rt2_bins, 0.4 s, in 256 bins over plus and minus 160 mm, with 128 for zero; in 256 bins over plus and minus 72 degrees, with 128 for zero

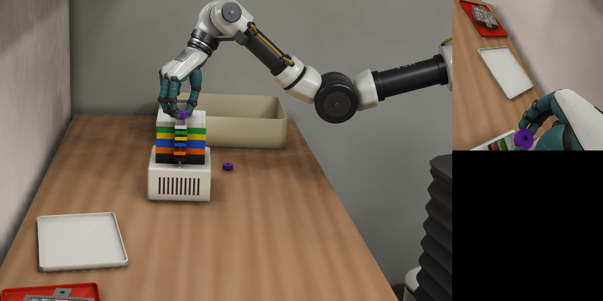R 667 -312 207, 0 0 -100, 89 46 0, 21, tips 15 29 124, 24 65 125, 6 65 125, -10 40 65, -21 39 58. Base. Camera 948 1263 623, -23 -93 -30, -97 22 5

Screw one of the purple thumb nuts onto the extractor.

0 128 128 128 128 128 46 242 128 133 126 127 125 127 128 125 127 128 128 126 128 128 126 128 128 128
